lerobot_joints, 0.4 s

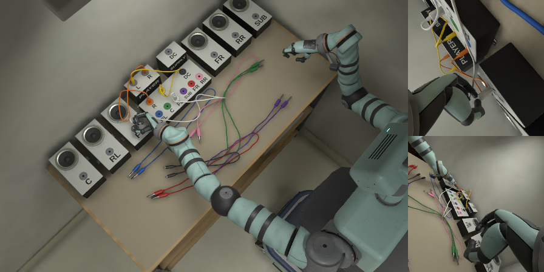R joints 54 26 18 115 95 -136 44, 562 -237 231, 22 13 -97, 83 49 26, 12, tips 14 22 90, 14 57 92, 6 36 62. L joints 87 32 -86 34 10 -35 32, 842 289 95, 62 74 -27, -76 65 3, 0, tips 14 -31 90, 15 -48 91, 5 -37 56. Torso joints 160. Base. Camera 296 486 1421, 23 -24 -94, -73 -68 0
{"right_j1.pos": 53.8, "right_j2.pos": 25.7, "right_j3.pos": 17.7, "right_j4.pos": 115.0, "right_j5.pos": 95.2, "right_j6.pos": -135.9, "right_j7.pos": 44.5, "right_grip.pos": 15, "right_thumb_x.pos": 14.1, "right_thumb_y.pos": 22.0, "right_thumb_z.pos": 90.4, "right_index_x.pos": 14.5, "right_index_y.pos": 57.1, "right_index_z.pos": 91.8, "right_middle_x.pos": 5.6, "right_middle_y.pos": 36.5, "right_middle_z.pos": 62.0, "left_j1.pos": 86.8, "left_j2.pos": 32.1, "left_j3.pos": -85.9, "left_j4.pos": 33.9, "left_j5.pos": 9.7, "left_j6.pos": -34.6, "left_j7.pos": 32.4, "left_grip.pos": 0, "left_thumb_x.pos": 14.1, "left_thumb_y.pos": -31.4, "left_thumb_z.pos": 89.9, "left_index_x.pos": 15.4, "left_index_y.pos": -48.2, "left_index_z.pos": 90.7, "left_middle_x.pos": 5.3, "left_middle_y.pos": -36.8, "left_middle_z.pos": 56.3, "t1.pos": 160.4, "forward.pos": 0.0, "left.pos": 0.0, "turn_left.pos": 0.0}

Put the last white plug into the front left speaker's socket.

{"right_j1.pos": 53.7, "right_j2.pos": 26.0, "right_j3.pos": 17.6, "right_j4.pos": 115.4, "right_j5.pos": 95.6, "right_j6.pos": -136.0, "right_j7.pos": 44.9, "right_grip.pos": 15, "right_thumb_x.pos": 14.0, "right_thumb_y.pos": 22.2, "right_thumb_z.pos": 90.4, "right_index_x.pos": 14.5, "right_index_y.pos": 58.0, "right_index_z.pos": 91.9, "right_middle_x.pos": 5.6, "right_middle_y.pos": 36.5, "right_middle_z.pos": 62.1, "left_j1.pos": 86.5, "left_j2.pos": 33.2, "left_j3.pos": -85.4, "left_j4.pos": 36.5, "left_j5.pos": 9.2, "left_j6.pos": -36.5, "left_j7.pos": 33.3, "left_grip.pos": 17, "left_thumb_x.pos": 14.1, "left_thumb_y.pos": -21.3, "left_thumb_z.pos": 90.1, "left_index_x.pos": 14.4, "left_index_y.pos": -57.2, "left_index_z.pos": 91.0, "left_middle_x.pos": 5.3, "left_middle_y.pos": -36.6, "left_middle_z.pos": 62.5, "t1.pos": 160.5, "forward.pos": 0.0, "left.pos": -0.1, "turn_left.pos": 0.0}
